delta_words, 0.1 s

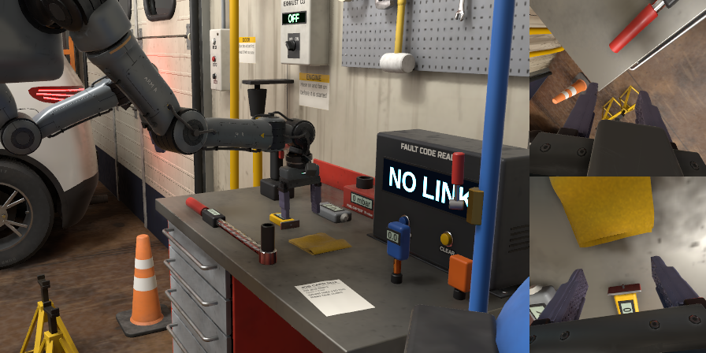R 94 426 1471, 4 100 2, -89 5 -45, 82. L -288 277 1667, 17 93 33, -41 37 -84, 50. Base. Camera 493, 0 22 98, 100 0 0

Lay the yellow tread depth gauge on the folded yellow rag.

R left 21 away 40 tipaway 1 tipright 1 close 12 L right 0 B500500500
